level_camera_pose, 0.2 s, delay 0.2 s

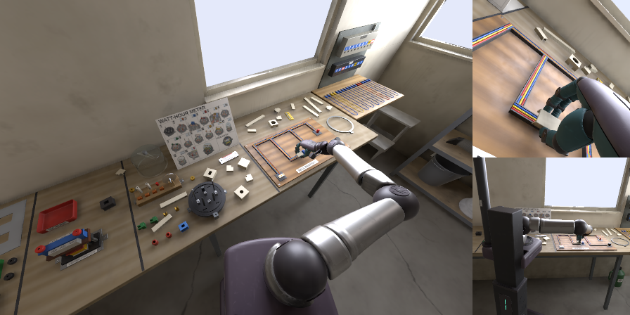R 376 773 658, -9 98 15, -50 -17 85, 18, tips 14 29 124, 23 63 125, 6 63 125, -10 42 56, -22 42 51. Base. Head -4 51. Camera 1674, 0 77 63, 100 0 0
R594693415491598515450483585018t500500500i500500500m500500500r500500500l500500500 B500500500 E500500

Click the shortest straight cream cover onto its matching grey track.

R593694415491598515451482585003t502520494i499490497m500490496l501499501
